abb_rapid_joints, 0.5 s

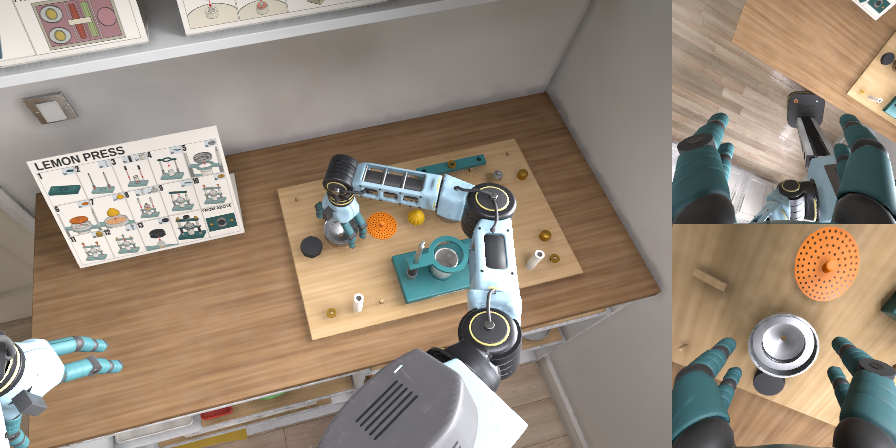R joints 70 58 -78 90 -100 85 30, 505 -323 938, 0 0 -100, -100 -1 0, 100, tips 19 -58 131, 19 58 131, -19 58 131, -19 -57 131. L joints 160 35 -129 73 -42 115 -61, 412 261 1386, 0 0 -100, 0 -100 0, 112, tips 19 66 131, 19 -66 131, -19 -66 131, -19 66 131. Torso joints 754. Base. Camera 98 81 2047, 33 -32 -89, -69 -72 0
T_ROB_R: MoveAbsJ [70.4,58.2,-78.1,89.7,-100.1,85.1,30.1], vmax, fine, tool0;
T_ROB_R: g_MoveTo 99.8;
T_ROB_R: Set_thumb [18.6,-58.0,131.2];
T_ROB_R: Set_index [18.6,58.0,131.2];
T_ROB_R: Set_middle [-18.6,58.1,131.5];
T_ROB_R: Set_ring [-18.6,-57.2,131.5];
T_ROB_L: MoveAbsJ [160.2,35.0,-128.7,72.9,-41.8,115.2,-60.7], vmax, fine, tool0;
T_ROB_L: g_MoveTo 111.7;
T_ROB_L: Set_thumb [18.6,66.1,131.1];
T_ROB_L: Set_index [18.6,-66.1,131.0];
T_ROB_L: Set_middle [-18.6,-66.1,131.0];
T_ROB_L: Set_ring [-18.6,66.1,131.0];
Set_torso [753.5];
Set_base [0.0,0.0,0.0];

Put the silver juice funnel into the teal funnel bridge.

T_ROB_R: MoveAbsJ [67.8,57.5,-79.1,87.9,-101.4,81.7,29.4], vmax, fine, tool0;
T_ROB_R: g_MoveTo 99.6;
T_ROB_R: Set_thumb [18.5,-58.6,131.2];
T_ROB_R: Set_index [18.6,58.4,131.2];
T_ROB_R: Set_middle [-18.6,58.3,131.4];
T_ROB_R: Set_ring [-18.6,-57.5,131.4];
Set_base [0.0,0.1,0.0];
